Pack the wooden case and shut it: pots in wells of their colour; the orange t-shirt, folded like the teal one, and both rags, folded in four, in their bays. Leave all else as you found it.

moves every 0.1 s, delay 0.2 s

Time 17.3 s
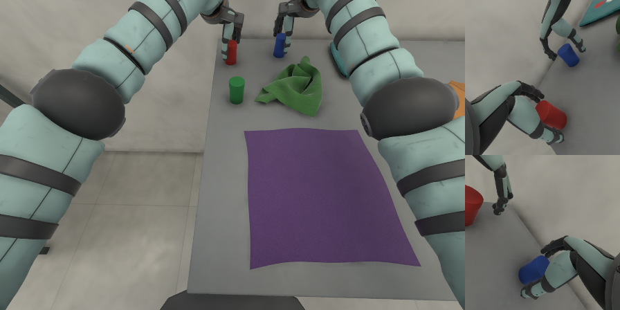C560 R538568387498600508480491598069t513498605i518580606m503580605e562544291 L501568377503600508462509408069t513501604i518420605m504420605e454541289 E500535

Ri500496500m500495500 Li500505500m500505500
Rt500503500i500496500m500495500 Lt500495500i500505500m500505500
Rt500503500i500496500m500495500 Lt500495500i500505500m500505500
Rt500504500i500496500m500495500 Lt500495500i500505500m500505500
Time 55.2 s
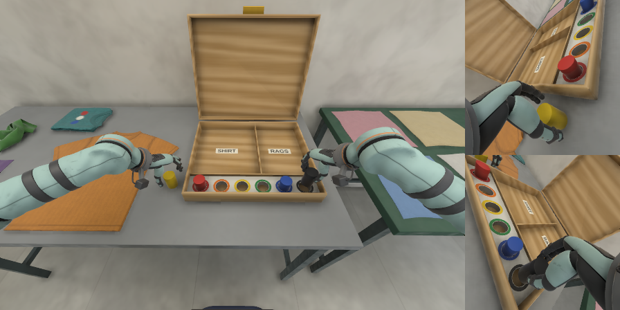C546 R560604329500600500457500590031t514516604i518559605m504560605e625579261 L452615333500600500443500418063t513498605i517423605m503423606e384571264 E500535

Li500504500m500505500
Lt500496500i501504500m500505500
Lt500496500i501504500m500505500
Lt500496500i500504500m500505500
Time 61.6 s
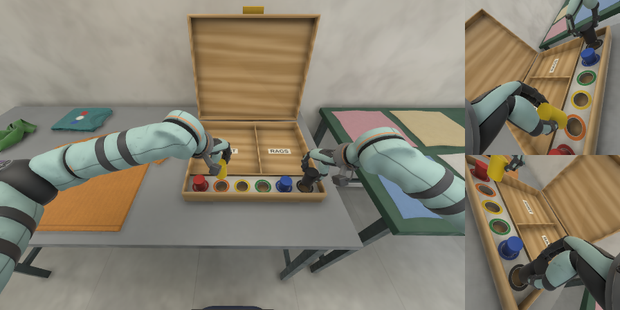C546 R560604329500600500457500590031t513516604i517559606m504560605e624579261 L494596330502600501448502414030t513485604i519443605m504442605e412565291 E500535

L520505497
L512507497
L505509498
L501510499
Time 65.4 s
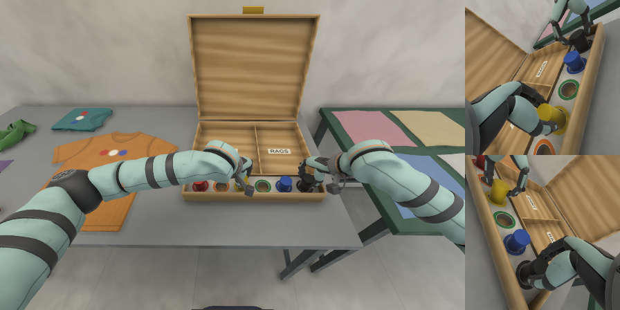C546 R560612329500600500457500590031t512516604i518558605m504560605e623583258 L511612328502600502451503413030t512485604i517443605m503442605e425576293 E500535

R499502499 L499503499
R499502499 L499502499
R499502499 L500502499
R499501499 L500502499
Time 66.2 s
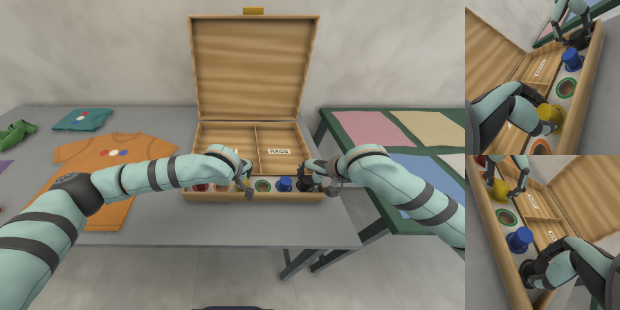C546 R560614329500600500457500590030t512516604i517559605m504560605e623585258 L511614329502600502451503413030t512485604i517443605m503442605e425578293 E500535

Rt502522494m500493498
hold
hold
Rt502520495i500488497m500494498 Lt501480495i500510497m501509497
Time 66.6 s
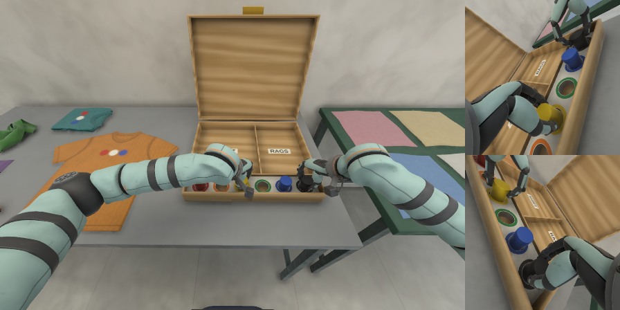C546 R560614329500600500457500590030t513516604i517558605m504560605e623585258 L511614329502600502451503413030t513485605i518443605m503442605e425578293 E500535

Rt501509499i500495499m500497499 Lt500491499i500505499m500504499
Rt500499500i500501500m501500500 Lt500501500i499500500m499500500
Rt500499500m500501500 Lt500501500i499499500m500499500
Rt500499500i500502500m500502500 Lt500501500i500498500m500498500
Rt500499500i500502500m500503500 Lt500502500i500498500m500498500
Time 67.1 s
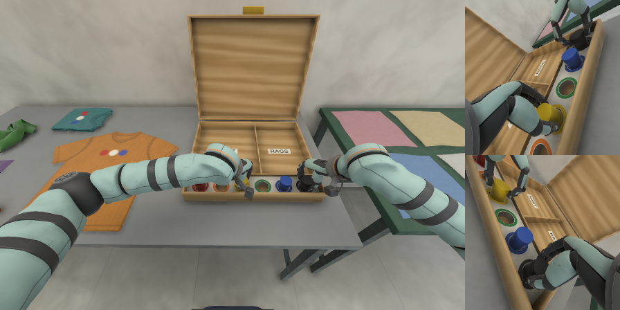C546 R560614329500600500457500590033t513515605i518559605m504560605e623585258 L511614329502600502451503413032t512487605i518442605m503441605e425578293 E500535

Rt500497500i500504500m500504500 Lt500504500i500496500m500496500
Rt500495500i500506500m500506500 Lt500505500i500492500m500493500
Rt500496500i500506500 Lt500502500
Rt500499500 Lt500499500
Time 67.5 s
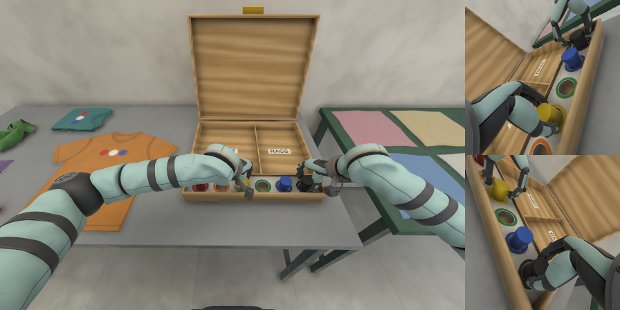C546 R560614329500600500457500590038t513512605i518562605m504564605e623585258 L511614328502600502451503413039t512489605i518439605m503438605e425578293 E500535

Li500498500
Rm499500500
Rt500501500
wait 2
R500496499 L499497499
R500493499 L499493499
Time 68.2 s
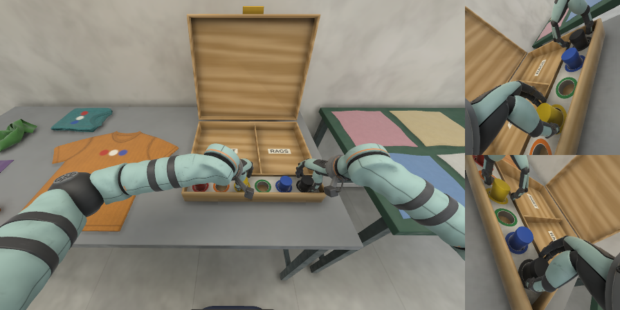C546 R560614329500600500457500590044t513511605i518567605m503568605e623585258 L511614328502600502451503413044t512489605i518433605m503433605e425578293 E500535

R499489499 L499489499
R499485499 L499485499
R499483499 L499483499
R499482499 L499483499
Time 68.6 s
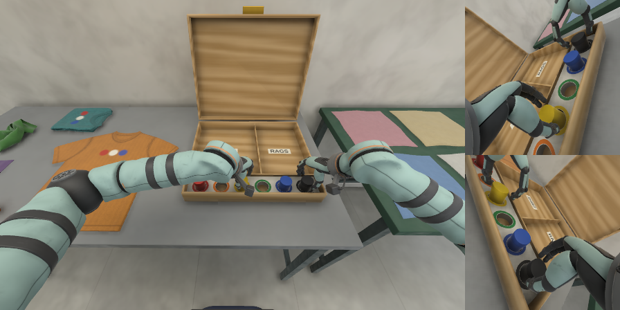C546 R560611329500600500457500590044t513511605i518567605m503568605e623584258 L511611328502600502451503413044t512489605i518433605m503433605e425576293 E500535

R499485499 L499486498
R499489499 L499490499
R499493499 L499493499
hold
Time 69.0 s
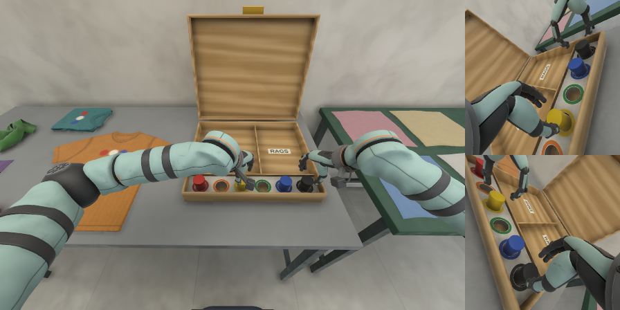C546 R560605329500600500457500590044t513511605i518567605m503568605e624579260 L511605328502600502450503413044t512489605i518433605m503433605e425572294 E500535

hold
R499498497500501500500t500499500i500501500m500501500 L495498503500499500500i500499500m501499500
R499497494t500493500i500507500m500507500 L489497509500498500500t500506500i500493500m501493500
R498494491500502500500t500489500i500511500m500511500 L480495516500496500500t500511500i500489500m500489500
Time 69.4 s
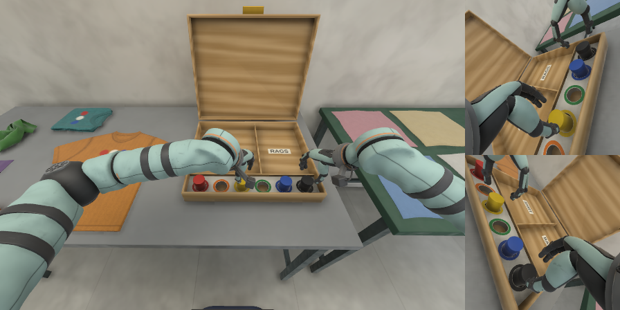C546 R560604329500600500457500590044t513511605i518567605m503568605e625578261 L511604328502600502451503413044t512489605i518433605m503433605e425571295 E500535

R497493488500503500500 L472493522500494500500m500490500
R497492486500503500500 L468492526500494500500
R497492485500503500500 L466492527500494501500
R497492485500503499500 L466492527500493501500
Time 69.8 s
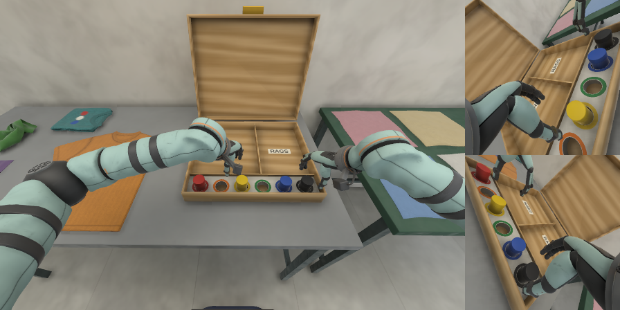C546 R560602325499600500461500592064t513501605i518578605m503578605e626577259 L501602337502600502457503410064t512499605i518423605m503423605e420570294 E500535

R497493486500503499500 L467492528500493500500
R497493486500503500500 L467492528500493500500
R497492486500503500500e502497498 L467492527500494501500
R498492485500503500500 L467492527500494501500
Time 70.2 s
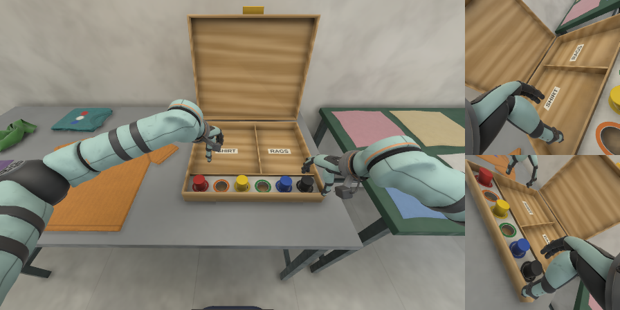C546 R559599318500600500465500594066t513500605i518578605m503578605e628573258 L486599349502600501466502406066t512500605i518422605m503422605e413567291 E500535

R498492485500503500500 L467492527500493500500
R498492486500503500500 L467492527500493501500
R497492486499503500500 L467492527500493501500
R497493486499503500500 L468493527500494500500
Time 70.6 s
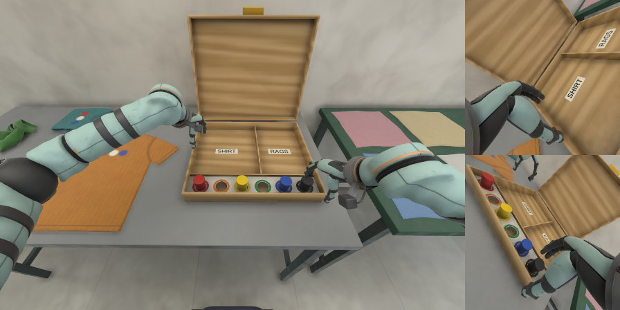C546 R558597313500600501470499595066t513500605i518578605m503578605e630570257 L471596362501600500476501403066t512500605i518422605m503422605e410564290 E500535

R496493487500502500500e499502502 L471493524500494500500
R494494490e482545509 L478494517501495501500
R498495494500501500500e463581509 L486495511501497501500
R503498497e468560504 L494497505
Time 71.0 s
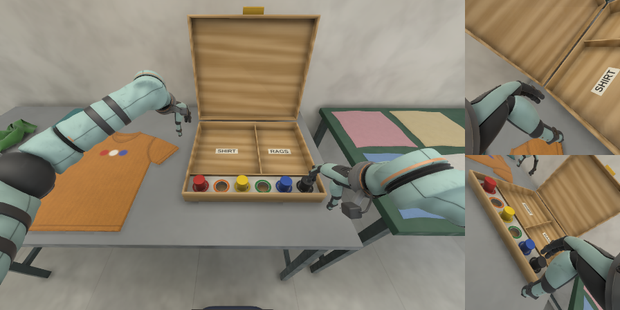C546 R557594307500600500473500596066t513500605i518578605m503578605e630568256 L458594373500600500485500401066t512500605i518422605m503421605e410561291 E500535

Re486523501
hold
hold
hold
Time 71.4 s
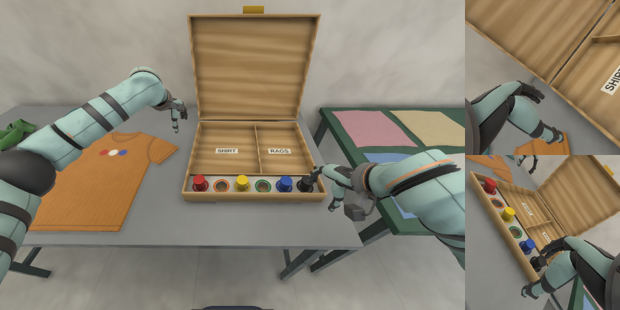C547 R557593306500600500474500596066t513500605i518578605m503578605e620590258 L455593375500600500487500401066t512500605i518422605m503421605e411561291 E500535

hold
L500499499
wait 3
L500499499 B500503500
B500507500
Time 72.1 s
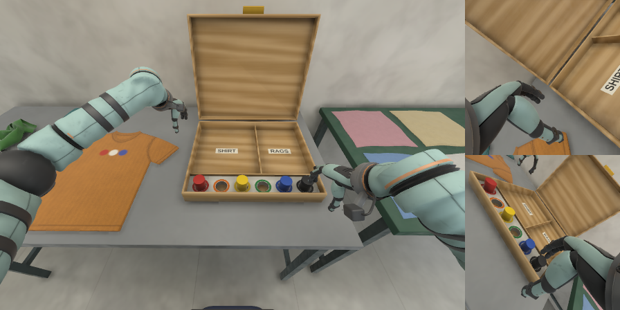C546 R557593306500600500474500596066t513500605i518578605m503578605e620590258 L455593375500600500487500401066t512500605i518422605m503421605e411561291 E500535

B500512500
B501517500
B501522500
B500526499
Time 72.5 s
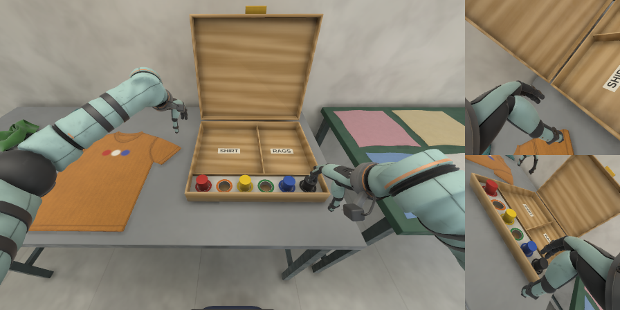C546 R557593306500600500474500596066t513500605i518578605m503578605e620590258 L455593376499600500487500401066t512500605i518422605m503421605e411561291 E500535

B500531499
B501536500
B501540500
B501543500
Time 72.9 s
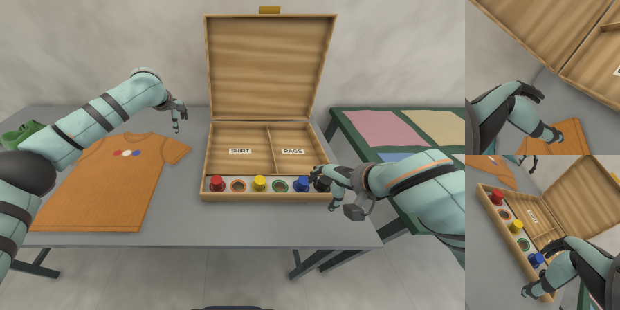C546 R557593306500600500474500596066t513500605i518578605m503578605e621590258 L455593376499600500487500401066t512500605i518422605m503421605e412561291 E500535

B501547499
B502552499
B502555500
B501558500
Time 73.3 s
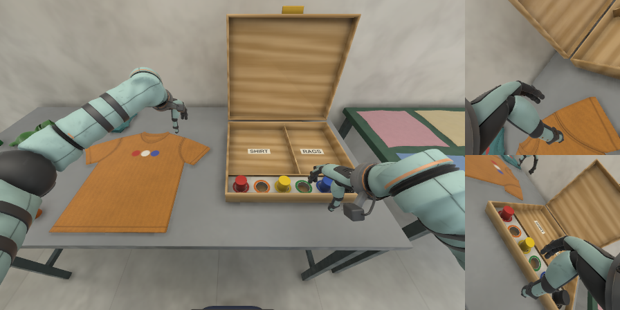C546 R557593306500600500474500596066t513500605i518578605m503578605e622590258 L455593376500600500487500401066t512500605i518422605m503421605e413561291 E500535

B501561499
B501564499
B502565500
B502568500
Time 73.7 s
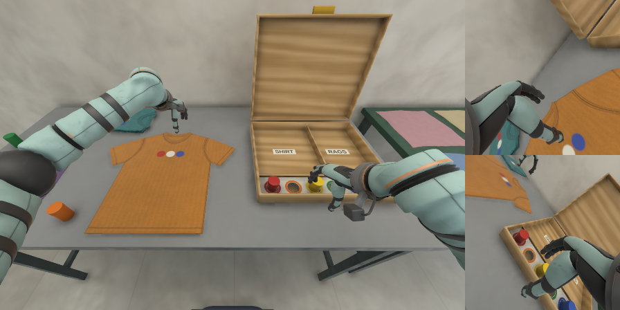C546 R557593306500600500474500596066t513500605i518578605m503578605e620590258 L455593375500600500487500401066t512500605i518422605m503421605e410561291 E500535

B502570499
B501571499
B501572499
B502572499
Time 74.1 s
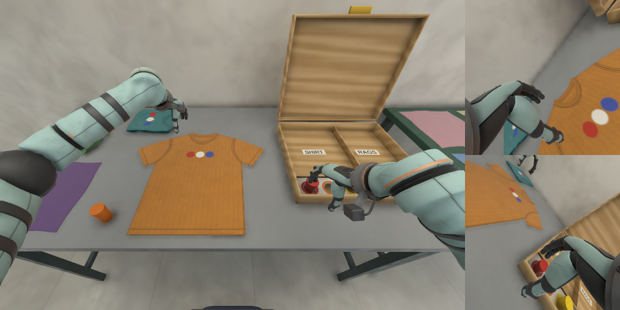C547 R557593306500600500474500596066t513500605i518578605m503578605e624590258 L456593376500600500487500401066t512500605i518422605m503421605e415561291 E500535

B502573499
B502573499
B502573499
B502573500
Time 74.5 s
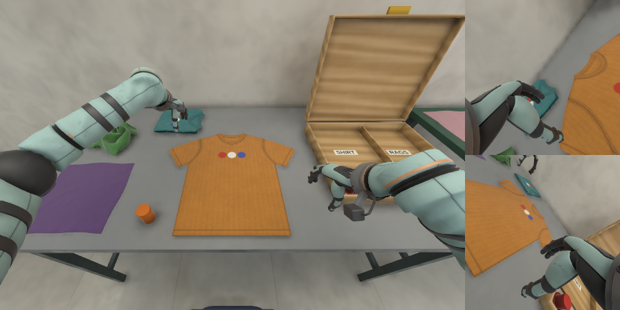C546 R557593306500600500474500596066t513500605i518578605m503578605e624590258 L455593376500600500487500401066t512500605i518422605m503421605e415561291 E500535

B501571500
B501569499
B502568499
B502567499
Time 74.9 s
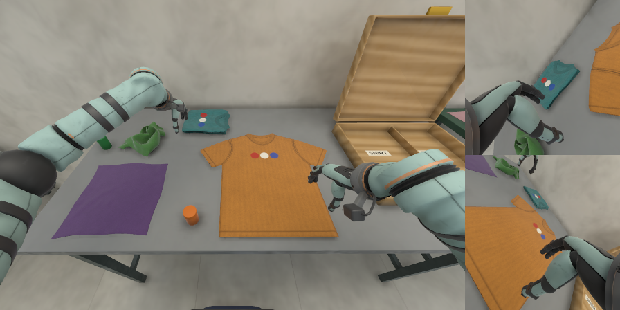C547 R557593306500600500474500596066t513500605i518578605m503578605e620590258 L456593375500600500487500401066t512500605i518422605m503421605e411561291 E500535

B501564500
B501562500
B502559499
B502555499
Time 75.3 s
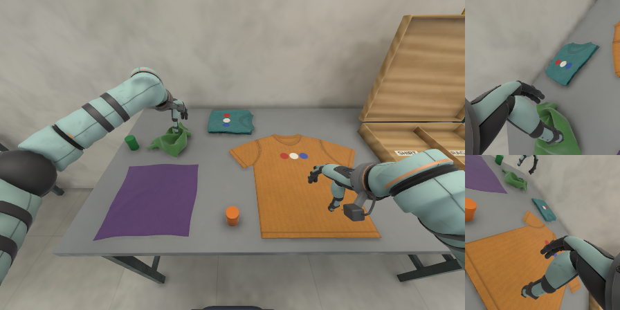C547 R557593306500600500474500596066t513500605i518578605m503578605e624590258 L456593375500600500487500401066t512500605i518422605m503421605e415561291 E500535

B501551499
B501548500
B501545500
B501541499
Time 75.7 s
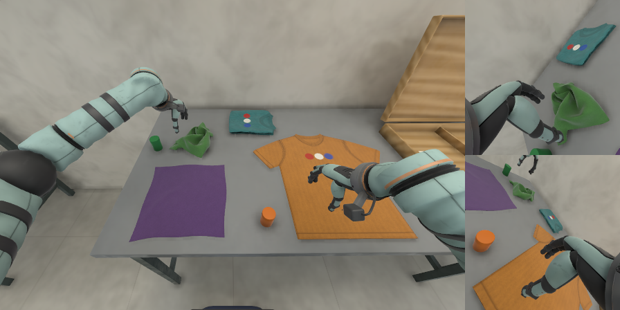C547 R557593306500600500474500597066t513500605i518578605m503578605e623590258 L456593375500600500487500401066t512500605i518422605m503421605e414561291 E500535

B501537499
B501532500
B500527500
B500523500
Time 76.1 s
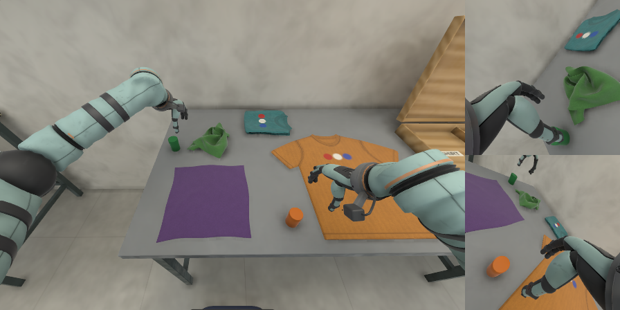C546 R557593306500600500474500596066t513500605i518578605m503578605e623590258 L456593376500600500487500401066t512500605i518422605m503421605e413561291 E500535

B500518500
B501513500
B501508500
L502498499
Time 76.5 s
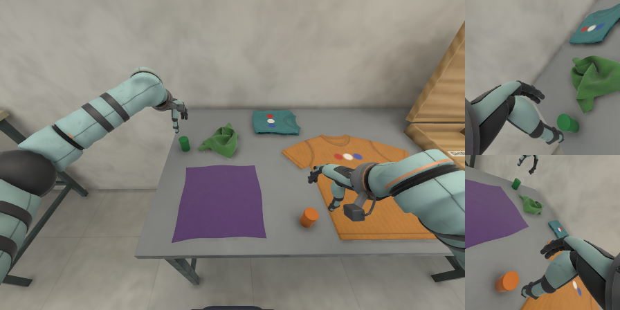C546 R557593306500600500474500596066t513500605i518578605m503578605e621590258 L456593376500600500487500401066t512500605i518422605m503421605e412561292 E500535

hold
hold
hold
hold
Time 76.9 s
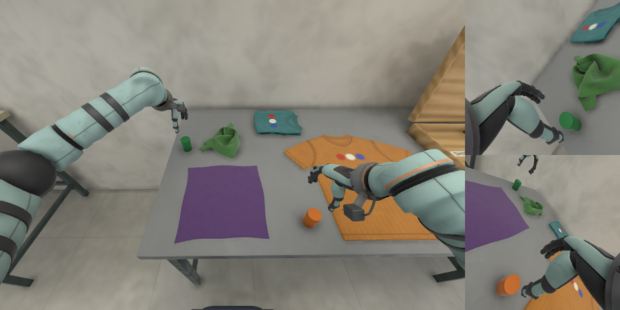C546 R557593306500600500474500596066t513500605i518578605m503578605e620590258 L456593375500600500487500401066t512500605i518422605m503421605e411561291 E500535

hold
R499502498500498500500e492513498 L499502499
R500506496500495500500e485525493 L500506500
R500510495500491500500e484529487 L500511500
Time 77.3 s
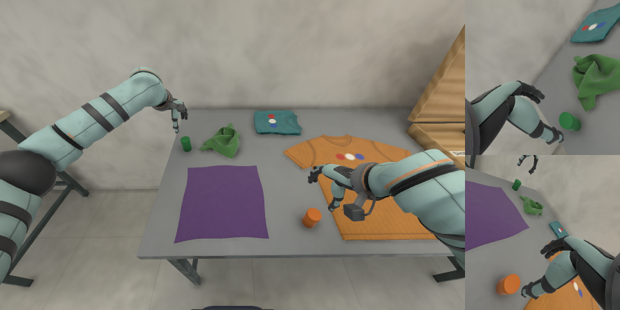C546 R557593306500600500473500596066t513500605i518578605m503578605e620590258 L456593375500600500487500401066t512500605i518422605m503421605e411561291 E500535

R500513494500488500500e485528483 L500514500
R500516493500486500500e485527481 L500515501500499500500
R500517493500485500500e485525481 L499516501
R500517494500486499500e485521482 L500517501
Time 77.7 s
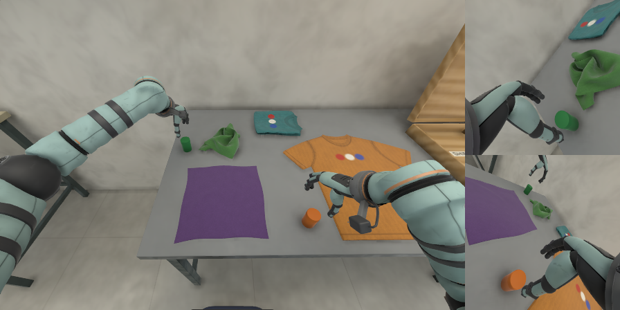C546 R557599304500600500459500591066t513500605i518578605m503578605e614601253 L456599376500600500487500401066t512500605i518422605m503421605e411563291 E500535

R500516495500488499500e486518483 L500517501
R500515496500493500500e486516485 L500515499
R500515497 L499515499
R500513498 L499514499
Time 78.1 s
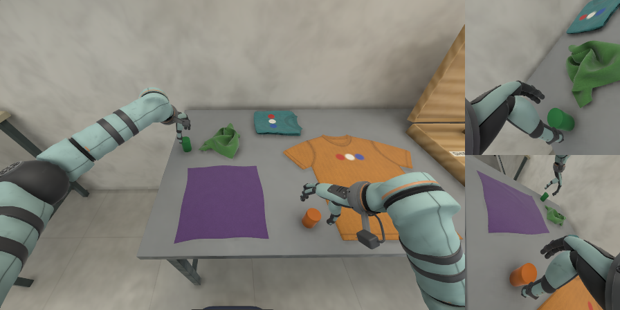C546 R557607302500600500442500581066t513500605i518578605m503578605e608611244 L456607377500600500487500401066t512500605i518422605m503421605e413567291 E500535

R500512499 L500511499
R499509499 L500509499
R499506499 L500506499
R500503499 L500502499
